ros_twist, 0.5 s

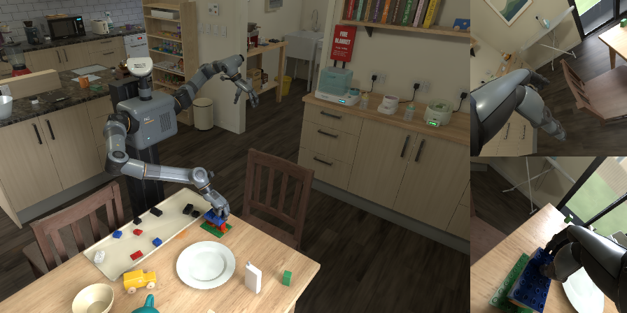R 681 -117 97, 3 2 -100, 100 6 3, 25, tips 17 26 123, 25 67 125, 6 67 124, -14 43 57. L 429 378 433, 1 0 -100, -97 -26 -1, 96, tips 17 13 122, 29 -106 123, 6 -107 125, -18 -107 121. Base. Camera 1450 -943 1106, -54 66 -52, 77 64 0

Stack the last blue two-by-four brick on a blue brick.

right_twist: {linear: {x: 0.005, y: 0.000, z: 0.018}, angular: {x: 0.00, y: 0.00, z: 0.00}}
right_gripper: {position: 0.010}
right_thumb: {thumb_x: -0.003, thumb_y: -0.017, thumb_z: 0.010}
right_index: {index_x: 0.001, index_y: 0.010, index_z: 0.004}
right_middle: {middle_x: 0.000, middle_y: 0.010, middle_z: 0.004}
right_ring: {ring_x: 0.000, ring_y: 0.000, ring_z: 0.000}
left_twist: {linear: {x: 0.000, y: 0.000, z: 0.000}, angular: {x: 0.00, y: 0.00, z: 0.00}}
left_gripper: {position: 0.096}
left_thumb: {thumb_x: 0.000, thumb_y: 0.000, thumb_z: 0.000}
left_index: {index_x: 0.000, index_y: 0.000, index_z: 0.000}
left_middle: {middle_x: 0.000, middle_y: 0.000, middle_z: 0.000}
left_ring: {ring_x: 0.000, ring_y: 0.000, ring_z: 0.000}
cmd_vel: {linear: {x: 0.001, y: 0.000}, angular: {z: 0.002}}
